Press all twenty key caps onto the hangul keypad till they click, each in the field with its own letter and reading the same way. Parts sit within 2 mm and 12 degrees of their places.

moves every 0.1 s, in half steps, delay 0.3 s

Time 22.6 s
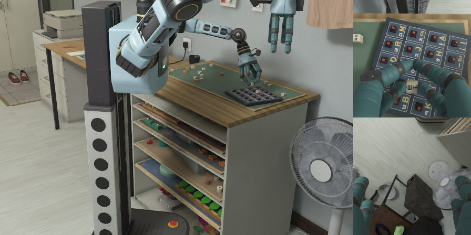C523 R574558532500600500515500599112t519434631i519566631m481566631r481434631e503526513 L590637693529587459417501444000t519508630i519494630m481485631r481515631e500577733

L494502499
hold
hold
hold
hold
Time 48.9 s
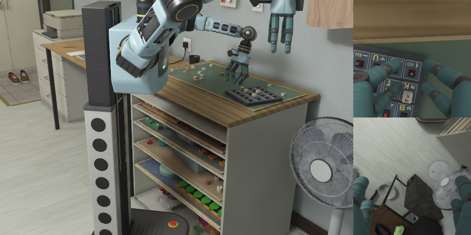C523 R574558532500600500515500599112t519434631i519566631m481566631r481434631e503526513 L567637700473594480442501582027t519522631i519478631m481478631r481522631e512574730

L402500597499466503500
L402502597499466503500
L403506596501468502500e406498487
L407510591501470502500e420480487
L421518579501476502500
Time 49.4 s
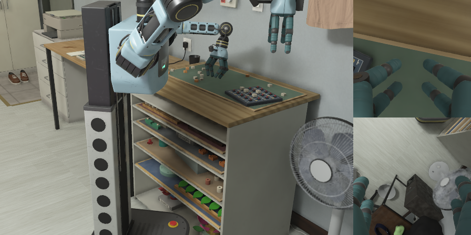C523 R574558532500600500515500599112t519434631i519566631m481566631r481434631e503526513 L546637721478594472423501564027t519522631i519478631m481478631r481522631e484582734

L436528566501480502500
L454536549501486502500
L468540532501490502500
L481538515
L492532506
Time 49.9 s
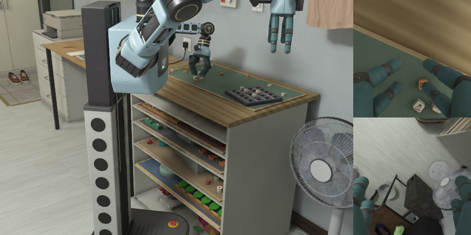C523 R574558532500600500515500599112t519434631i519566631m481566631r481434631e503526513 L528641739483593468412501548027t519522631i519478631m481478631r481522631e467581731

L496524501
L497516499e503506501
Le499510498
L499502498
hold
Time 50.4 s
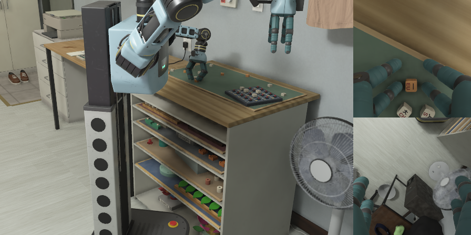C523 R574558532500600500515500599112t519434631i519566631m481566631r481434631e503526513 L526649742484593468411500545027t519522631i519478631m481478631r481522631e466581731

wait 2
L499500498502498499500t500494500i500505500m500505500r500495500
L498500497503498498500
Lt500494500i500505500m500505500
Lt500494500i500506500m500505500r500495500
L499500498502500499500t500494500i500505500m500505500r500495500
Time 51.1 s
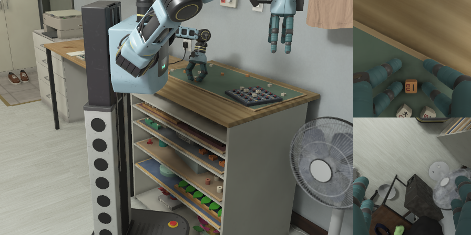C523 R574558532500600500515500599112t519434631i519566631m481566631r481434631e503526513 L526650742484593468411500545026t519521631i519479631m481478631r481522631e466582730

Lt500494500i500505500m500506500r500495500
Lt500494500i500506500m500506500r500495500
L497498499t500494500i500505500m500502500r500499500
L497488499t500494500i500506500m500502499
L498476497498502501500i500506500
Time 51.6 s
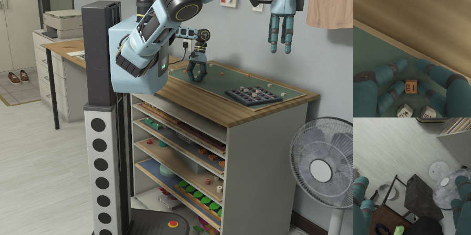C523 R574558532500600500515500599112t519434631i519566631m481566631r481434631e503526513 L526650742485594470410500544008t519511632i519487631m481483632r481515631e465582730

L509456484500514500500t500496498i500505498m500509497r500493498
L521444466500532500500t500495497i500508496m500512496r500489496
L540444441500556500500t500497498i500504497m500508498r500493498
L554454419501574502500e560494517
L566470406501590502500
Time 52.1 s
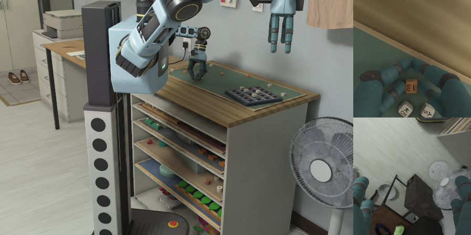C523 R574558532500600500515500599112t519434631i519566631m481566631r481434631e503526513 L526646741484594470411500546000t519505632i519492632m481484632r481515632e464581730

L572484397500600500500
L577494393498606501500
L579498392497608499500
L581498391497606499500i500504498
L583498392499606498500
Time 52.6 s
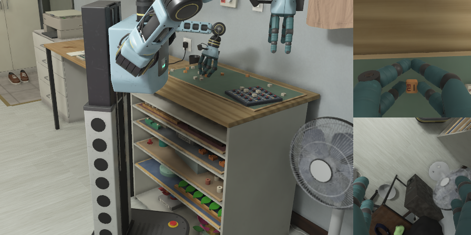C523 R574558532500600500515500599112t519434631i519566631m481566631r481434631e503526513 L538637725470594484450499587000t519505631i519492631m481485632r481515632e478578734

L586498392499606498500t500498498
L588500391499606498500
L587500394499602498500t500498499
L582500400499596498500t500498499
Re503504501 L571498412499584498500e592488439
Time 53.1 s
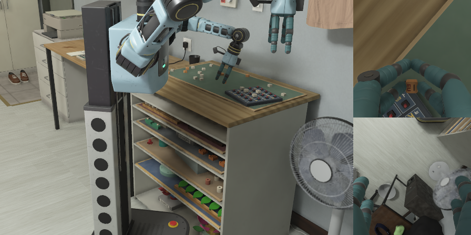C523 R574558532500600500515500599112t519434631i519566631m481566631r481434631e503526513 L557637702467594511530500595000t519505631i519492631m481485632r481515632e508575731

L559500428499570498500t500498499
L543512449501550497500i500503498
L528526466499532498500
L515526483499518498500
Li500503499
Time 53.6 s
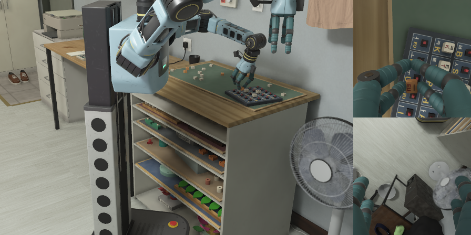C523 R574558532500600500515500599112t519434631i519566631m481566631r481434631e503526513 L575638682481594529584500554000t519505630i519492630m481485632r481515632e531573719

hold
hold
hold
L489482484
L480468468
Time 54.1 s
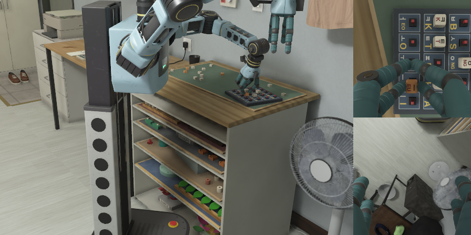C523 R574558532500600500515500599112t519434631i519566631m481566631r481434631e503526513 L579642678486594531592500540000t519505630i519492630m481485632r481515632e535573715

L470472450
L466488443
L470510450
L479524463
L486524480
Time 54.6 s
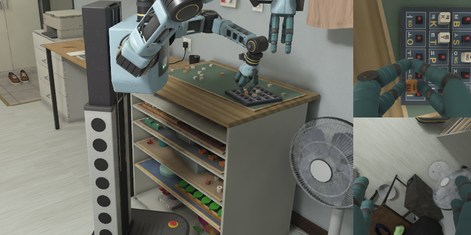C523 R574558532500600500515500599112t519434631i519566631m481566631r481434631e503526513 L576638673486594531592500540000t519505630i519492630m481485632r481515632e536572714

hold
hold
hold
hold
L509482516i500504499
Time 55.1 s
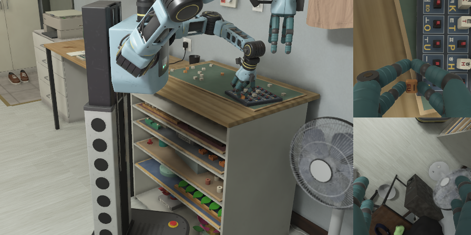C523 R574558532500600500515500599112t519434631i519566631m481566631r481434631e503526513 L572641666486594532592500540000t519505630i519492630m481485632r481515632e539574711

L518470534
L528472551
L531488559
L525510551
L518526536
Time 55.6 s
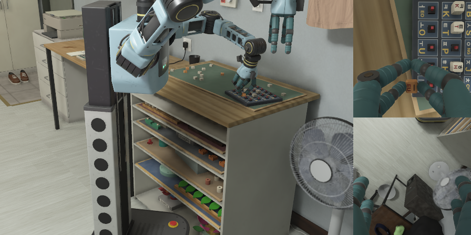C523 R574558532500600500515500599112t519434631i519566631m481566631r481434631e503526513 L574638669486594531592500540000t519505630i519492630m481485632r481515632e538573713

L509524520
hold
hold
hold
hold
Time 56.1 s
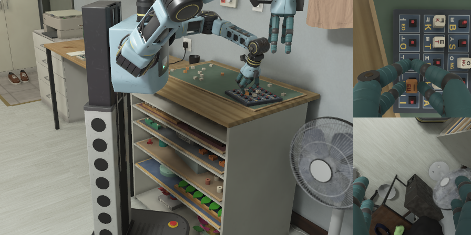C523 R574558532500600500515500599112t519434631i519566631m481566631r481434631e503526513 L579641678486594531591500540000t519505630i519492631m481485632r481515632e535574715

L497504499500502500500
L496510498
L496514498
L497516499
hold
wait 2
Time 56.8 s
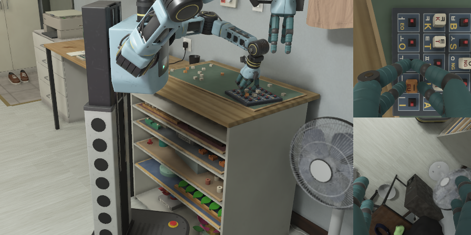C523 R574558532500600500515500599112t519434631i519566631m481566631r481434631e503526513 L579643678486594531592500540000t519505630i519492631m481485632r481515632e535574715

hold
hold
L499498498502500499500t500500499i500501499m500506498r500494498
L499498498503500501500t500507501i500495500m500501499r500499499
Lt500515501i500488501m500495499r500505499
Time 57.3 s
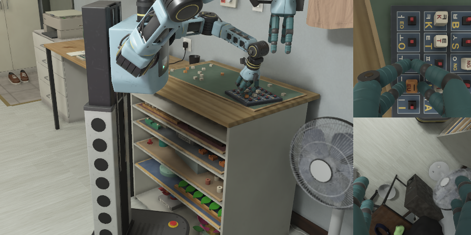C523 R574558532500600500515500599112t519434631i519566631m481566631r481434631e503526513 L579644678486594531592500540000t519505630i519492631m481485632r481515632e535575715

L497500499499500498500t500516501i500486501m500493499r500507499
L497498499m500493499r500507499
L497492499t500505500m500496500
Re504504502 L497482499t500501500i500498500r500502500e500488500
L493476497
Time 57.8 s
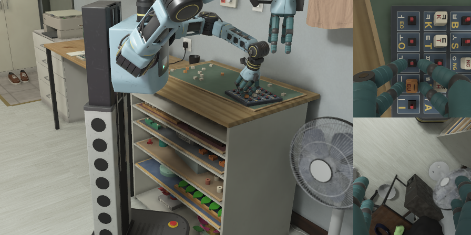C523 R574558532500600500515500599112t519434631i519566631m481566631r481434631e503526513 L579644678486594532592500539018t519517631i519484631m481482631r481518631e536575715

L478480493
L467490487
L469502487
L480512492
L491520497
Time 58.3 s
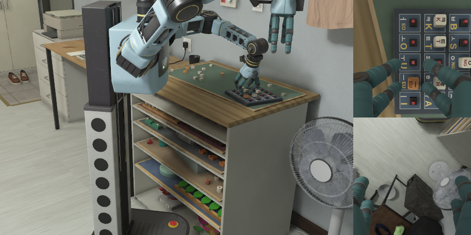C523 R574558532500600500515500599112t519434631i519566631m481566631r481434631e503526513 L578641677487594532592499539028t519522631i519478631m481477631r481522631e535573716

L497524499
L497522499
hold
Lr500499502
hold
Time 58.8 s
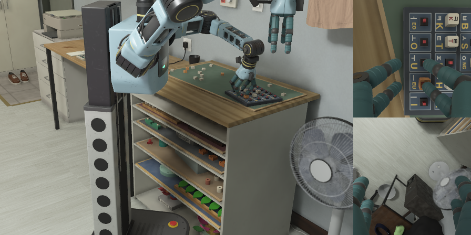C523 R574558532500600500515500599112t519434631i519566631m481566631r481434631e503526513 L574642676488594532592498540028t519522631i519478631m481477631r481522630e534574716

Lr500499503
L496514501
L496502501
L495486503500500507500r500500504
L486472519500492507500r500499503
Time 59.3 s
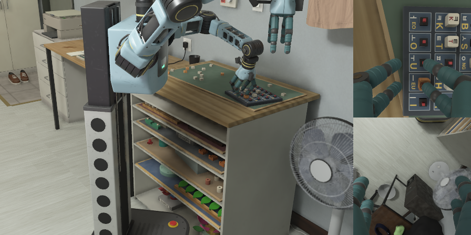C523 R574558532500600500515500599112t519434631i519566631m481566631r481434631e504526513 L574643676489594532592497540028t519522631i519478631m481477631r481522629e534574717

L476462539501480504500
L459470567499462503500r500500499
L444484592501448502500r500500498
L436494612501436502500
L430498621501430502500
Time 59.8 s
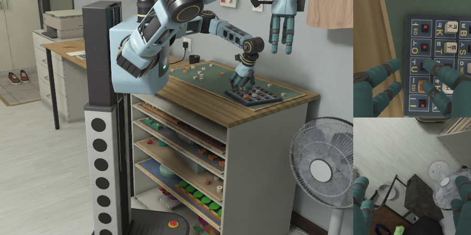C523 R575558532500600500515500599112t519434631i519566631m481566631r481434631e503526513 L573639678485594531590499544028t519522631i519478631m481477631r481522633e531573719

L428500625501426502500
L428500628501426502500
L428498628501426502500
L428498628501426502500e395516514
L429500626501424502500
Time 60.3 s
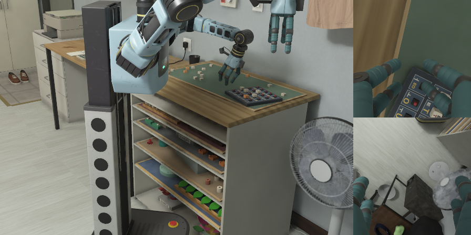C523 R574558532500600500515500599112t519434631i519566631m481566631r481434631e503526513 L559637702473594520560500580028t519522631i519478631m481477631r481522631e510575731

L431500625501426502500
L433502621502428503500
L437506616502432503500
L445518601503440501500
L455530582503452501500
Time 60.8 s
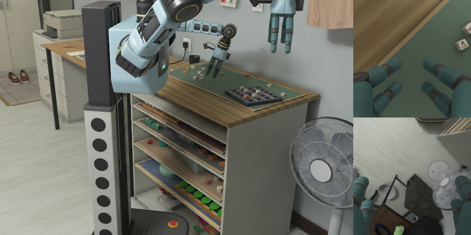C523 R574558532500600500515500599112t519434631i519566631m481566631r481434631e503527513 L543637729465594501507501600028t519522631i519478631m481477631r481522631e486578734

L468540559503466501500
L478544539503478501500
L488540521503488501500
L494532509
L498524501
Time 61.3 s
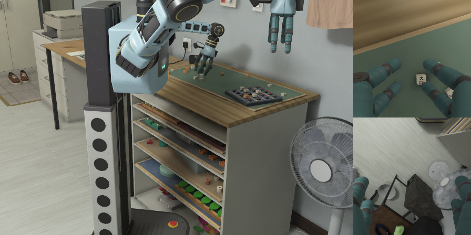C523 R574558532500600500515500599112t519434631i519566631m481566631r481434631e504527513 L532642749467593487466501594028t519522631i519478631m481477631r481522631e479578734

L499516498
hold
hold
hold
L499498498501500497500t500494500i500506500m500505500r500495500
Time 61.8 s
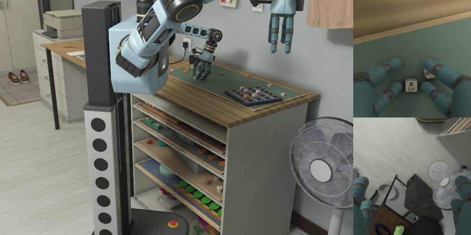C523 R574558532500600500515500599112t519434631i519566631m481566631r481434631e504527513 L531649752467593486461500592028t519522631i519478631m481477631r481522631e480578734

L498498497
L498498497502498496500i500506500m500505500r500495500
Lt500494500i500506500m500505500r500495500
Lt500494500i500506500m500505500r500495500
Li500506500m500505500r500495500
Lt500494500i500506500m500501500r500499500
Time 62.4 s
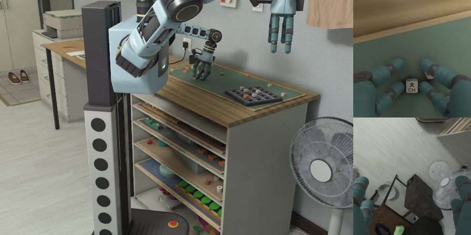C523 R574558532500600500515500599112t519434631i519566631m481566631r481434631e504527513 L531650752468594486460500592017t519517631i519483631m481482631r481518631e479578734

Lt500494500i500506500m500500499
L497488499t500494499i500506499m500500499
L499474498500504500500t500497499i500505498m500507498r500493498
L508456487500516500500t500490494i500517491m500521492r500479491
L522444472500534500500t500487492i500521487m500525488r500474487
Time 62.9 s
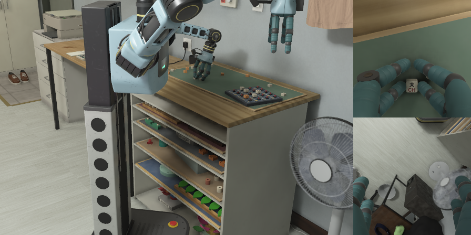C523 R574558532500600500515500599112t519434631i519566631m481566631r481434631e504527513 L531649752469594487460500592001t519508631i519491631m481484632r481516632e479578734

L542444452500558500500t500494496i500511494m500515494r500485493
L561452436500580500500t500501500i500502499m500505499r500494498
L573470423500598500500i500501499
L583486416498608501500i500501499
L587496411498612501500m500506498
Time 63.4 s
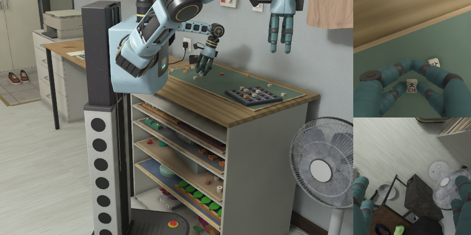C523 R574558532500600500515500599112t519434631i519566631m481566631r481434631e504527513 L535641748467594493477500597000t519505630i519495630m481486631r481514631e479577734

L590498409500614500500
L592498408500614500500
L594498407499614498500
L595498405499614498500
L597498404499614498500
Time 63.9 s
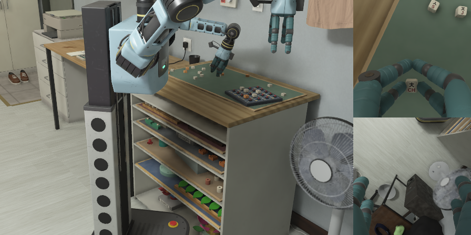C523 R574558532500600500515500599112t519434631i519566631m481566631r481434631e504526513 L553637731471594519554500584000t519507630i519493630m481484632r481514632e494575734

Re501500502 L597498401499616498500t500498500i500503499e577496474
L598498399499616498500
L598496399501614497500
L597498397501614497500
L593498399499610498500
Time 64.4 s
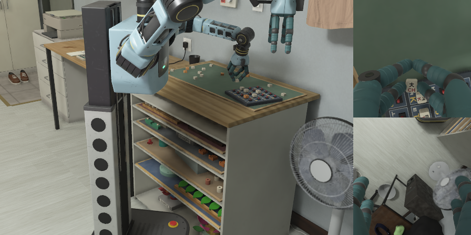C523 R574558532500600500515500599112t519434631i519566631m481566631r481434631e503526513 L576637711495594534599501512000t519507630i519493630m481484632r481515632e512576730

L588498403499606498500
L575498415499592498500
L561500429498574497500
L543512449498554497500
L528526466498536497500
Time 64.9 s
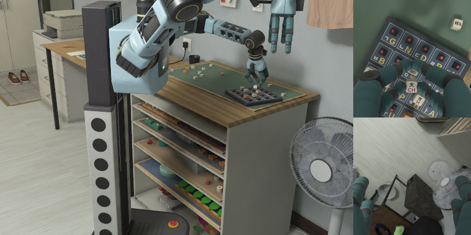C523 R574558532500600500515500599112t519434631i519566631m481566631r481434631e503526513 L598637689522594526574501433000t519507631i519493630m481484632r481514632e527575722

L513524484499518498500e513498491
Le504498495
L500502500
hold
hold
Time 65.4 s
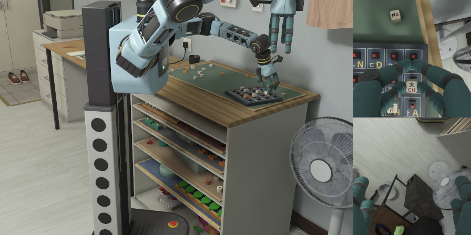C523 R574558532500600500515500599112t519434631i519566631m481566631r481434631e503526513 L608641677531594515541501409000t519507631i519493630m481484632r481514632e533576718

L504484488
L511470473
L518472451
L525484437
L525498434
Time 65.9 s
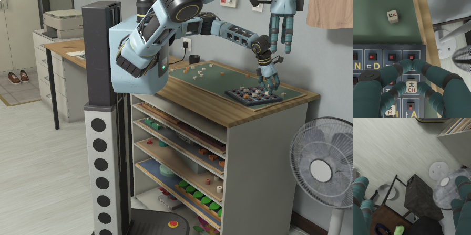C523 R574558532500600500515500599112t519434631i519566631m481566631r481434631e503526513 L608640676531594514541500409000t519507631i519493630m481484632r481514632e533575717

L524506443
L515516458
L510524472
L503520486
hold
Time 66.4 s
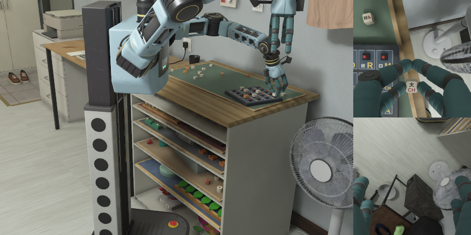C523 R574558532500600500515500599112t519434631i519566631m481566631r481434631e503526513 L614638664531594514541500409000t519507631i519493630m481484632r481514632e541575709

hold
hold
L494482512
L487468526
L478470546
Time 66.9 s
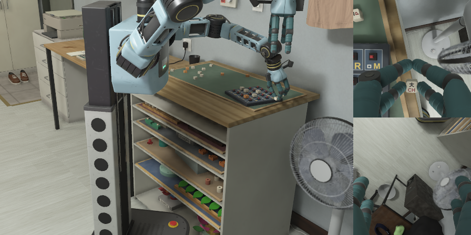C523 R574558532500600500515500599112t519434631i519566631m481566631r481434631e503526513 L615641661531594514541500409000t519507631i519493630m481484632r481514632e543576706

L471484561
L470498562
L474508554
L481518540
L488524528
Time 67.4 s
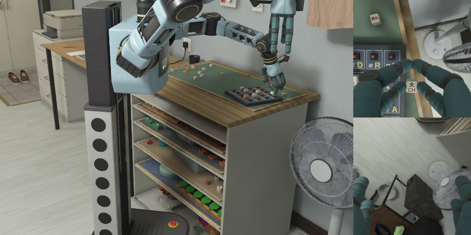C523 R574558532500600500515500599112t519434631i519566631m481566631r481434631e503526513 L611637669532594514541500409000t519507631i519493630m481484632r481514632e539575712

L491520516
L495510506500502500500
hold
hold
hold
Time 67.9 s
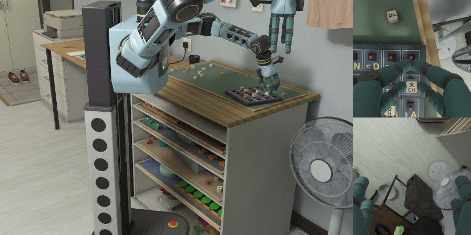C523 R574558532500600500515500599112t519434631i519566631m481566631r481434631e503526513 L608641677531594514541500409000t519507631i519493630m481484632r481514632e533576717

L497504499500498500500
L497508499
L497512499500498500500
L497514499
L497510499
hold
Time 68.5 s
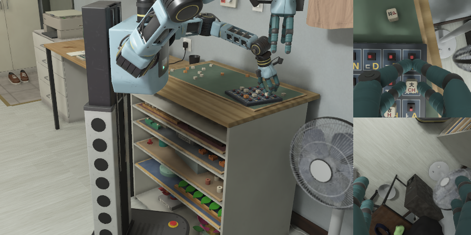C523 R574558532500600500515500599112t519434631i519566631m481566631r481434631e503526513 L608642677531594514541500409000t519507631i519493630m481484632r481514632e533576718

hold
hold
L497498499501500497500t500500499i500501499m500505498r500495498
Lt500506500i500495500m500501499r500500499
Lt500513501i500487501m500495500r500505500
L497498499501500502500t500514501i500486501m500494500r500507500
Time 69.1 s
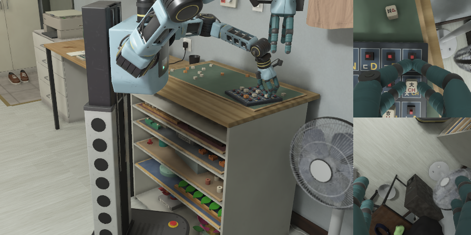C523 R574558532500600500515500599112t519434631i519566631m481566631r481434631e503526513 L608644677531594514541500409000t519507631i519493630m481484632r481515632e533577717

L499496498499500503500m500493500r500507500
L500492500i500494500m500496500r500504500
L498484501e502490499
L495476506
L489480520
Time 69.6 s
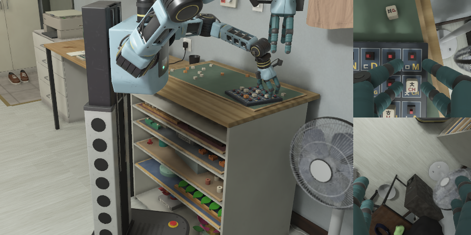C523 R574558532500600500515500599112t519434631i519566631m481566631r481434631e503526513 L608644677531594514541500409025t519521631i519480631m481479631r481521631e533577717

L484490533
L486502529
L491512518
L496520508
L497524502
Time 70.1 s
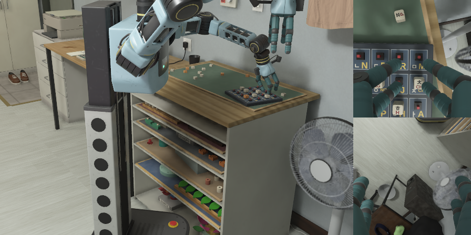C523 R574558532500600500515500599112t519434631i519566631m481566631r481434631e503526513 L606641680531594514541500409027t519522631i519478631m481478632r481522631e530575719

hold
L498520504
hold
Lr500502502
hold
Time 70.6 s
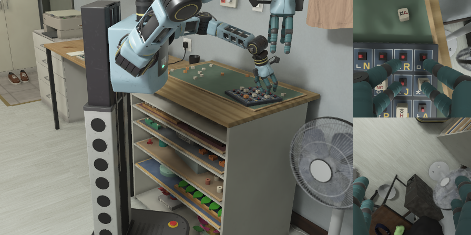C523 R574558531500600500515500599112t519434631i519566631m481566631r481434631e503526513 L606642681532594513541499409027t519522631i519478631m481478632r481521630e529576721

L498516504
L498502504r500503503
L499488506
L511472512504496499500r500503503
L528462520503492498500
L549468529503486498500r500499500
L567482541502482499500r500498499
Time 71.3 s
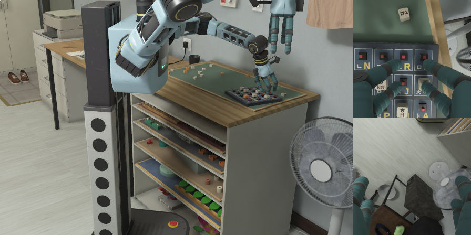C523 R574558532500600500515500599112t519434631i519566631m481566631r481434631e503526513 L606642682531594513541499409027t519522631i519478631m481478632r481522631e529576721

L582498548502480499500
L587510552501478497500r500499499
L577522549502480496500
L562530540502484496500
L544534528502488496500
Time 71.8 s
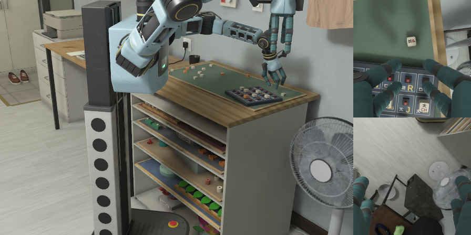C523 R574558532500600500515500599112t519434631i519566631m481566631r481434631e503526513 L617637689530594517551500414027t519522631i519478631m481478632r481522632e534575716

L530536518
L516536509501496497500
L505532504
L500524500
L497516499
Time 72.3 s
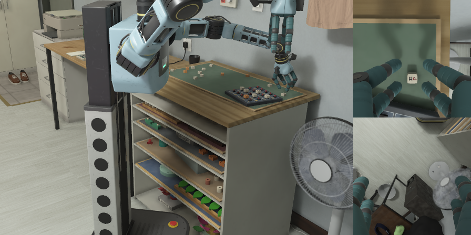C523 R574558532500600500515500599112t519434631i519566631m481566631r481434631e503526513 L631644698528594521560500420027t519522631i519478631m481478632r481522631e542578707

hold
L497502499
hold
hold
hold
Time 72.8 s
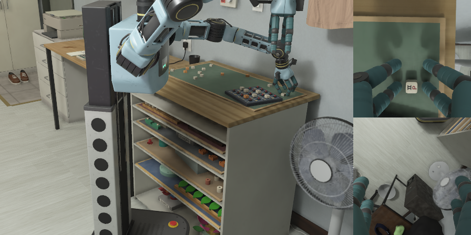C523 R574558532500600500515500599112t519434631i519566631m481566631r481434631e503526513 L632649698529593522561500420027t519522631i519478631m481478632r481522631e543581706

L497498499499500503500t500494500i500505500m500506500r500494500
L497500499
Lm500506500r500494500
L497500499498498501500t500494500i500505500m500506500r500494500
Lt500494500i500505500m500506500r500494500
Lt500494500i500505500m500507499r500494500
Lt500494500i500505500m500502499r500499499
